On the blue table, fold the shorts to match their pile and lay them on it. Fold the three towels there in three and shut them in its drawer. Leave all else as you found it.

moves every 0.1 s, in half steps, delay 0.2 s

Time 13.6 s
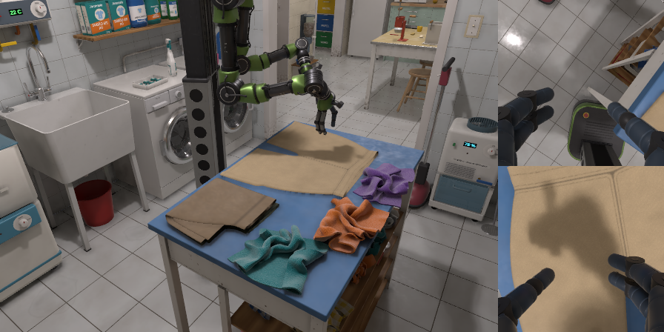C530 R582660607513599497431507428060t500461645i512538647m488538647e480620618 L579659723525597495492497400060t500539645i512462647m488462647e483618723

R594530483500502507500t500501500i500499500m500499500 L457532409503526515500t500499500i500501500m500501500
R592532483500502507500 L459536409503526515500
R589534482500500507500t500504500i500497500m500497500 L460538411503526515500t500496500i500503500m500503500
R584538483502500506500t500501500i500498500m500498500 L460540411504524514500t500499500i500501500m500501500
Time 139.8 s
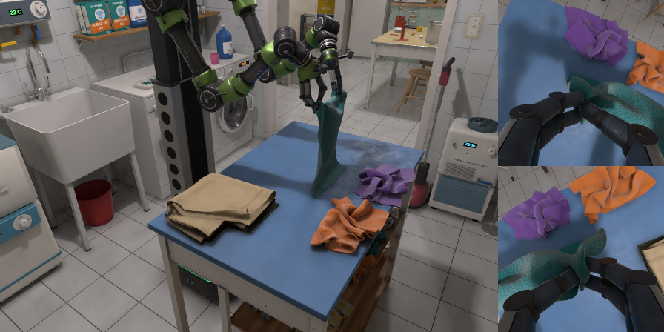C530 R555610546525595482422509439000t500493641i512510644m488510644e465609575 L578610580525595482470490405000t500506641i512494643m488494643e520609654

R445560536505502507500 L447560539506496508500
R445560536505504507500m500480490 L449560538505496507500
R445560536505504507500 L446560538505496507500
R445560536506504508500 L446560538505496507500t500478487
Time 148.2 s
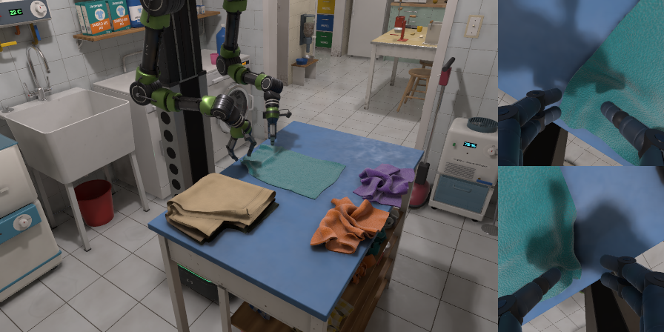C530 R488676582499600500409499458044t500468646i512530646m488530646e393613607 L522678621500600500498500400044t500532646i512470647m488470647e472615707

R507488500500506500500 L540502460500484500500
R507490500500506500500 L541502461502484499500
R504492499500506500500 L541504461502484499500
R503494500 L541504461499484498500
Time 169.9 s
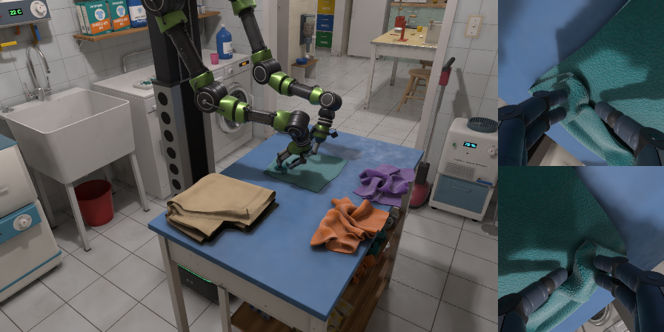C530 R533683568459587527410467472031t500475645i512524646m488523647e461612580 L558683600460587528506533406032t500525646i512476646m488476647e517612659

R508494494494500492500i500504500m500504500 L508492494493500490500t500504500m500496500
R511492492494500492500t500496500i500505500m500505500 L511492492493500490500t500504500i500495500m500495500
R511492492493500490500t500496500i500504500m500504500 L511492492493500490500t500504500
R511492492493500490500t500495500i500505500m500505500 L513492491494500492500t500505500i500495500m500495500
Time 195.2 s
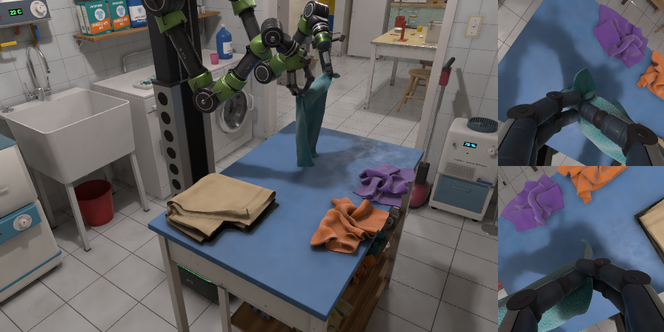C530 R547605560521596484413511453000t500498639i512502641m488511645e459613582 L576600603522596485491487401000t500506641i512491644m488491644e518612663

R539522472503500505500 L540522470503500505500
R543522470503500505500 L541520469503500505500
R543522470503500505500 L543520470503500505500
R541522469503500505500 L541522471505500507500
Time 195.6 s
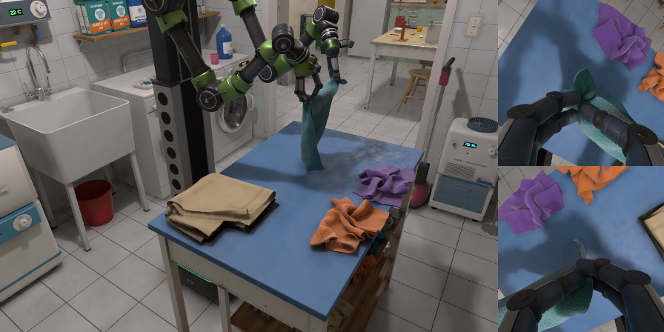C530 R553610556518598487412509453000t500498639i512502641m488511645e464611580 L583604598518597487491489401000t500506641i512491644m488491644e522610661

R540522470505500507500 L541522471505500507500
R539524472 L539524472503500505500
R538526474503500505500 L538526474502500503500
R536528475502500503500i500488494 L536528475502500503500
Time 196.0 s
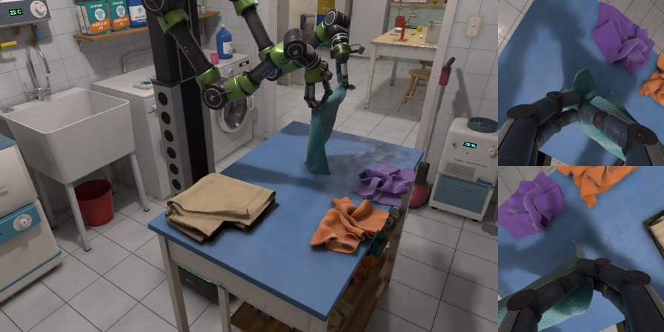C530 R560614551514598489412507453000t500498639i512502641m488511645e469607577 L590608593514598490492491401000t500506641i512491644m488491644e527607657

R536530475502500503500 L536530475502500503500
R536530475502500503500 L536530475502500503500
R533532474502500503500 L536532475502500503500
R533532474504500502500 L534532476502500503500
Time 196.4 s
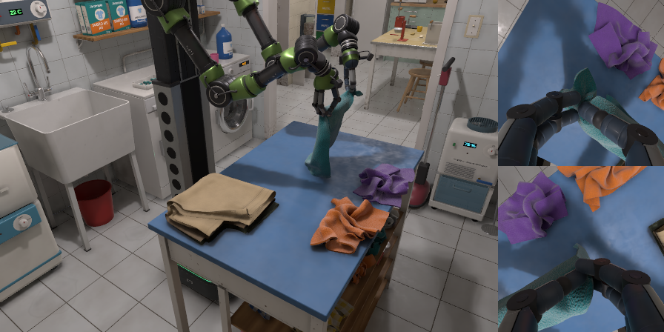C530 R568620546511599491412505453000t500498639i512502641m488511645e474603573 L597614588512599492492493401000t500506641i512491644m488491644e532604654

R533536474504500502500 L534534476502500503500
R534536476502500503500 L533536477502500503500
R533536477502500503500 L532536475502500503500
R529532479502500503500 L528534478502500503500
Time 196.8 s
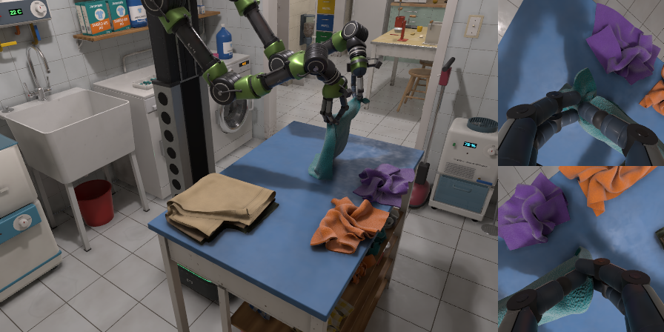C530 R573625542509599493412505453000t500498639i512502641m488511645e477601571 L603619584510599493492494401000t500505641i512491644m488491644e534601652

R525530483 L526530482
R519524485501500502500 L520524486501500502500
R512518489 L513516491
R505508494 L507508495
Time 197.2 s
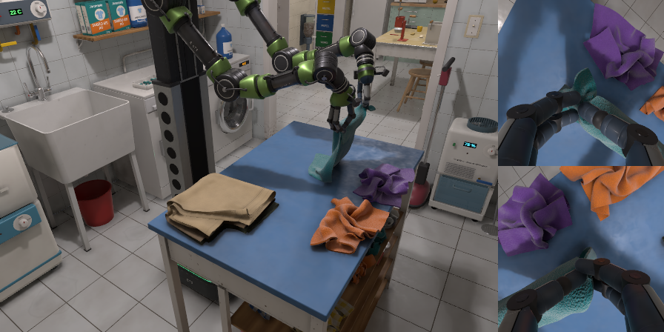C530 R578631538507600494412503453000t500498639i512502641m488511645e482597569 L608625580507600495492495400000t500505641i512491644m488491644e538598649

R502504499
hold
hold
hold
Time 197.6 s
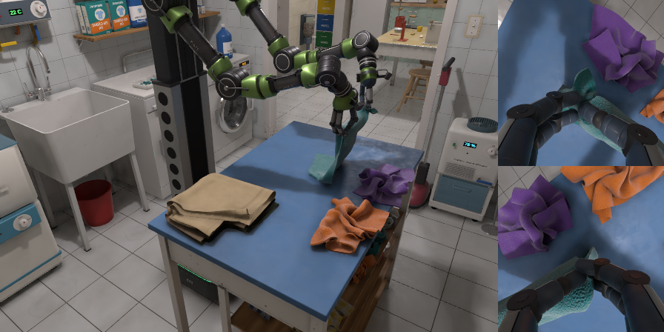C530 R580633537506600495412503454000t500498639i512502641m488511645e483595568 L610627580507600495492496400000t500505641i512491644m488491644e539596649

hold
hold
hold
hold
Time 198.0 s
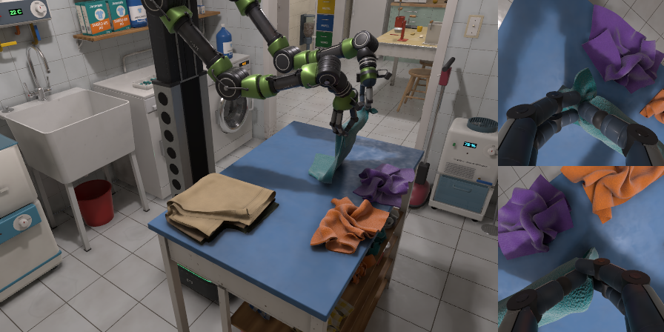C530 R580633537507600494412503453000t500498639i512502641m488511645e483595568 L610627580507600495492496400000t500505641i512491644m488491644e539596649

hold
hold
hold
hold
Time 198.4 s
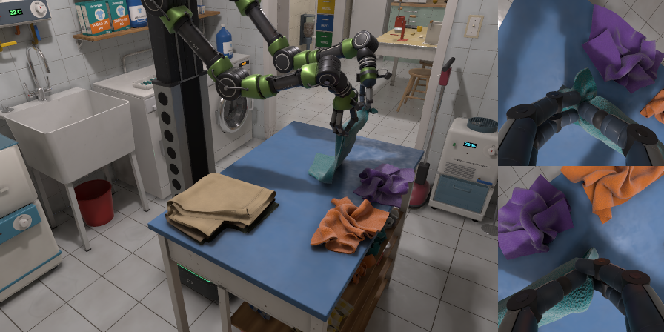C530 R580633537507600494412503453000t500498639i512502641m488511645e483595568 L610627580507600495492496400000t500505641i512491644m488491644e539596649

R492490499 L492488499
R485482496499500498500 L485476496499500498500
R478468493498500497500 L474458491498500497500
R470460492497500495500 L468446489497500495500
R463450492497500495500 L460432489495500493500
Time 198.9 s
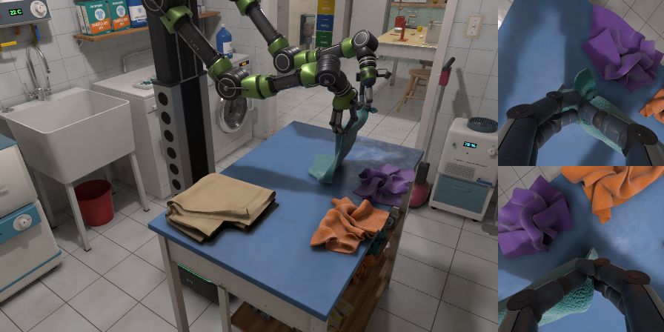C530 R579632537507600494412503453000t500498639i512502641m488511645e483596568 L609625579507600495492495400000t500505641i512491644m488491644e539596648

R458444493495500493500 L456426489495500493500
R456440497495500493500 L452422494495500493500
R455438502495500493500 L452422497495500493500
R456436507495500493500 L453422503495500493500
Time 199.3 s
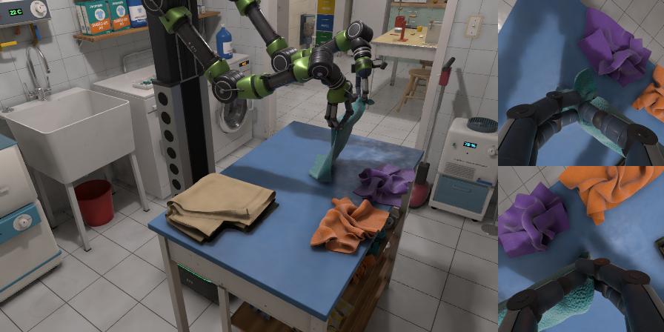C530 R573623535510599492412505453000t500498639i512502641m488511645e478599568 L603614577511599492492493401000t500505641i512491644m488491644e536598647

R455436509495500493500 L454424508495500493500
R459436514495500493500 L456426514495500493500
R458436520494500492500 L458426520494500492500
R458436527493500490500t500518489 L457428525493500490500
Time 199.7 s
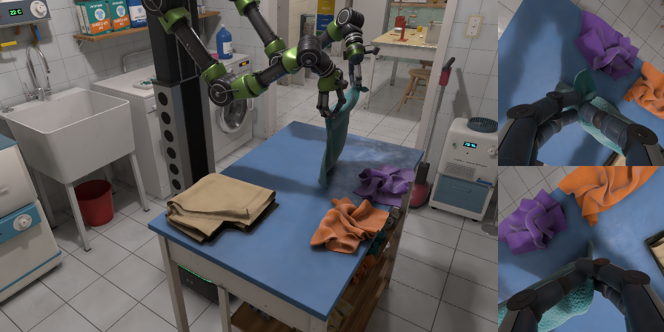C530 R566613536515598489412508453000t500498639i512502641m488511645e475602569 L595602577515598489492491401000t500505641i512491644m488491644e534599646

R456434531492500489500 L456428531491500487500
R452434533491500487500 L452430533491500487500
R451434534490500485500 L451432534491500487500
R452436533491500487500 L451438534491500487500
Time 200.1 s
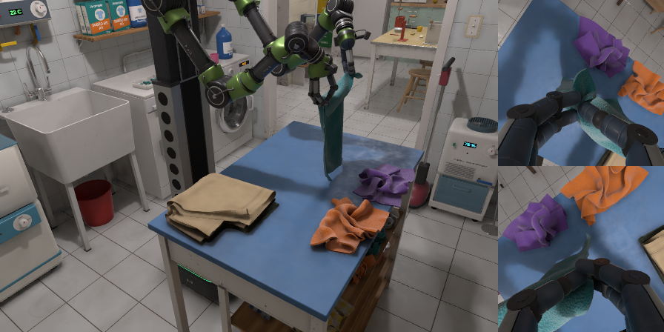C530 R561604539520597486413511453000t500498639i512502641m488511645e473604570 L590591580520597486491488401000t500505641i512491644m488491644e533600647

R456444531492500489500 L454446532492500489500
R464454525494500492500 L462458526493500490500
R472466519495500493500 L472470519
R482480513 L484482511
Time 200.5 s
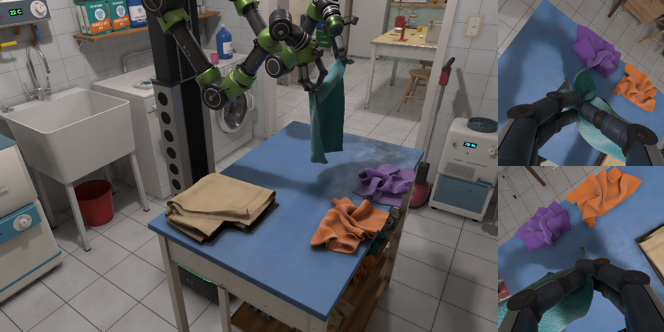C530 R553593544527594480414515452000t500498639i512502642m488511645e469606573 L582581586528594480490483402000t500505641i512491644m488491644e530601648

hold
hold
hold
L497498502
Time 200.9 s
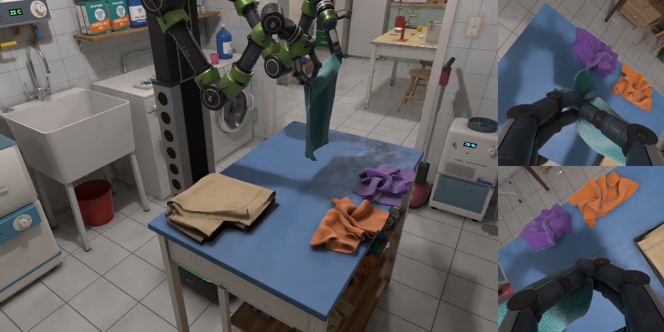C530 R550589547530593479414517452000t500498639i512502642m488511645e469607574 L579577588530593479489481402000t500505641i512491644m488491644e530602648

hold
B496506500
B489515500
L497498507499500498500 B481526500
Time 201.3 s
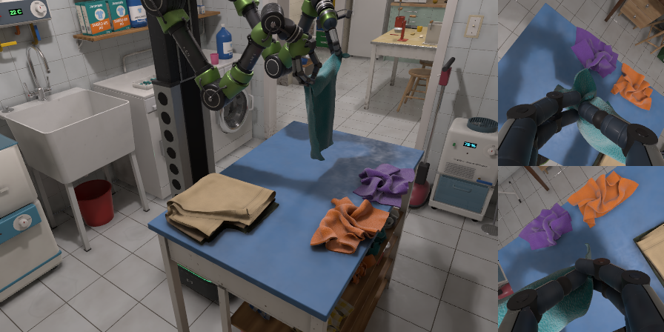C530 R550589547530593479414517452000t500498639i512502642m488511645e469607574 L579577588530593479489481402000t500506641i512491644m488491644e530602647

B474536500
B468544500
B464550500
B461553500
